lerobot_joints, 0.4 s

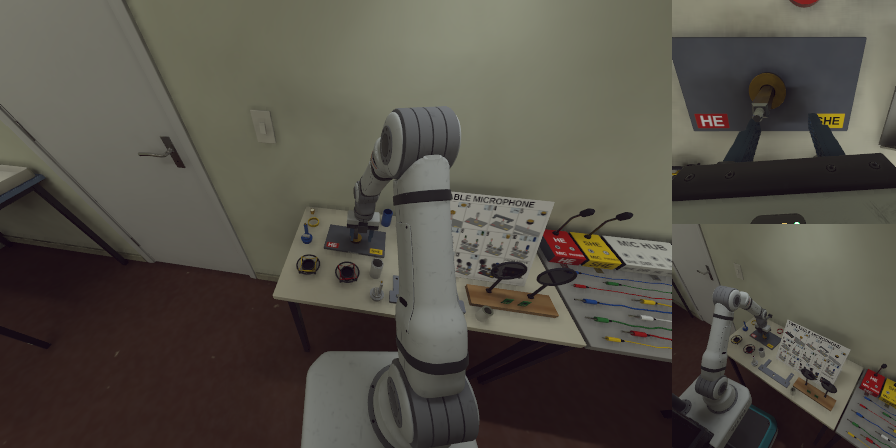R joints -7 37 108 0 34 13, 573 58 64, 1 0 -100, -10 -99 0, 56. Torso joints 482. Base. Camera 4 151 734, 69 0 -72, 1 -100 0
{"j1.pos": -6.5, "j2.pos": 37.0, "j3.pos": 108.0, "j4.pos": -0.3, "j5.pos": 34.5, "j6.pos": 12.5, "grip.pos": 51, "t1.pos": 481.6, "forward.pos": 0.0, "left.pos": 0.0, "turn_left.pos": 0.0}

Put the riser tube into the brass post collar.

{"j1.pos": 1.1, "j2.pos": 25.5, "j3.pos": 123.0, "j4.pos": -0.1, "j5.pos": 31.1, "j6.pos": 5.5, "grip.pos": 47, "t1.pos": 481.5, "forward.pos": 0.2, "left.pos": 0.0, "turn_left.pos": 0.0}
